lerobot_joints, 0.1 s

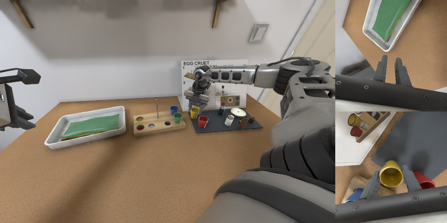R joints 107 74 -118 89 -85 78 -100, 426 -462 53, 0 0 -100, -92 -39 0, 47. L joints 119 37 -107 104 -95 73 -21, 522 135 221, 50 0 -87, -87 0 -50, 18. Torso joints 345. Base. Head -35 38. Camera 110 -50 432, 64 -46 -61, -58 -81 0
{"right_j1.pos": 106.9, "right_j2.pos": 74.4, "right_j3.pos": -118.1, "right_j4.pos": 88.5, "right_j5.pos": -85.1, "right_j6.pos": 78.2, "right_j7.pos": -100.4, "right_grip.pos": 43, "left_j1.pos": 119.0, "left_j2.pos": 36.5, "left_j3.pos": -106.8, "left_j4.pos": 104.1, "left_j5.pos": -95.1, "left_j6.pos": 73.3, "left_j7.pos": -21.4, "left_grip.pos": 16, "t1.pos": 345.3, "forward.pos": 0.0, "left.pos": 0.0, "turn_left.pos": 0.0, "pan.pos": -35.4, "tilt.pos": 37.7}

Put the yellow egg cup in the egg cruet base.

{"right_j1.pos": 108.5, "right_j2.pos": 74.8, "right_j3.pos": -116.9, "right_j4.pos": 88.9, "right_j5.pos": -85.0, "right_j6.pos": 80.9, "right_j7.pos": -100.4, "right_grip.pos": 40, "left_j1.pos": 119.0, "left_j2.pos": 36.5, "left_j3.pos": -106.8, "left_j4.pos": 104.2, "left_j5.pos": -95.2, "left_j6.pos": 73.3, "left_j7.pos": -21.4, "left_grip.pos": 16, "t1.pos": 345.4, "forward.pos": 0.1, "left.pos": 0.0, "turn_left.pos": 0.0, "pan.pos": -35.4, "tilt.pos": 37.7}
